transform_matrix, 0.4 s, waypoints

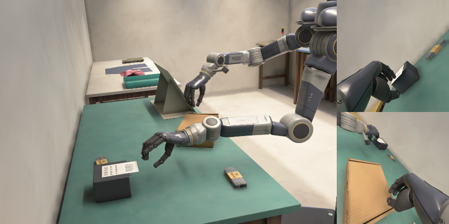R 589 2 134, 11 12 -99, 66 73 16, 11, tips 16 33 124, 21 59 125, 4 60 125, -13 60 122, -27 61 109. L 657 484 82, 49 54 -68, -67 -27 -69, 33, tips 15 -22 125, 21 -69 126, 4 -70 125, -12 -70 122, -28 -91 109. Base. Camera 334 1348 533, 27 -92 -30, -96 -26 -7
right matrix: -0.744 0.659 0.109 0.589 0.668 0.734 0.122 0.002 0.000 0.163 -0.987 0.134; gripper: 0.011; thumb: 0.016 0.033 0.124; index: 0.021 0.059 0.125; middle: 0.004 0.060 0.125; ring: -0.013 0.060 0.122; little: -0.027 0.061 0.109
left matrix: 0.555 -0.671 0.492 0.657 -0.799 -0.266 0.539 0.484 -0.230 -0.692 -0.684 0.082; gripper: 0.033; thumb: 0.015 -0.022 0.125; index: 0.021 -0.069 0.126; middle: 0.004 -0.070 0.125; ring: -0.012 -0.070 0.122; little: -0.028 -0.091 0.109
base: 0.000 0.000 0.000

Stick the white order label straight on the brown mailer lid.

right matrix: -0.823 0.559 0.103 0.602 0.568 0.811 0.140 -0.012 -0.005 0.174 -0.985 0.138; gripper: 0.001; thumb: 0.015 0.038 0.124; index: 0.021 0.052 0.125; middle: 0.004 0.053 0.125; ring: -0.013 0.051 0.122; little: -0.028 0.053 0.109
left matrix: 0.647 -0.600 0.470 0.659 -0.727 -0.299 0.618 0.502 -0.230 -0.742 -0.630 0.082; gripper: 0.030; thumb: 0.015 -0.024 0.125; index: 0.021 -0.069 0.125; middle: 0.004 -0.069 0.125; little: -0.029 -0.075 0.110
